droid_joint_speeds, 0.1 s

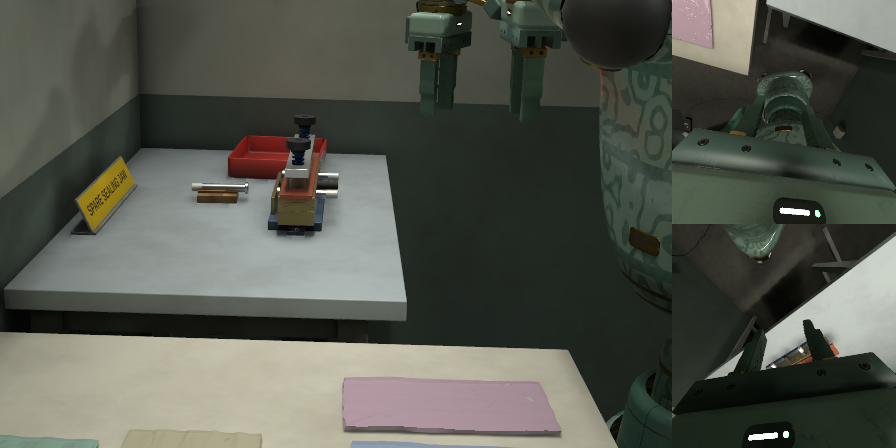R joints 141 60 -119 141 136 -96 151, 339 -231 983, 0 -1 -100, 73 68 0, 52. L joints 102 7 -72 117 148 -134 -37, 331 -16 1013, -1 0 -100, -31 -95 0, 52. Torso joints 252. Base. Camera 942 1024 1202, -33 -90 -27, -94 34 3

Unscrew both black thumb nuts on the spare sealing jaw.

[0.02, -0.40, 0.00, 0.06, -0.08, 0.28, 0.68, 0.53, -0.18, 0.08, -0.05, 0.13, -0.15, -0.02, -1.96, 0.53, -0.006, 0.000, 0.000, 0.00]
